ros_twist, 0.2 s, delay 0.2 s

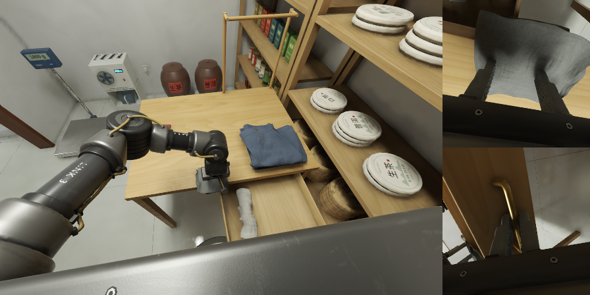R 108 -262 714, 84 0 -54, -54 -2 -84, 11. L 446 -31 818, 24 1 -97, -2 100 0, 56. Base. Head -9 54. Camera 122 -11 1503, 58 -9 -81, -15 -99 0

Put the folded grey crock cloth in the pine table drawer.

right_twist: {linear: {x: 0.000, y: 0.000, z: 0.000}, angular: {x: 0.00, y: 0.00, z: 0.00}}
right_gripper: {position: 0.022}
left_twist: {linear: {x: -0.007, y: 0.000, z: 0.021}, angular: {x: 0.00, y: 0.00, z: 0.00}}
left_gripper: {position: 0.056}
cmd_vel: {linear: {x: 0.000, y: 0.000}, angular: {z: 0.00}}
head: {pan: 0.00, tilt: 0.00}
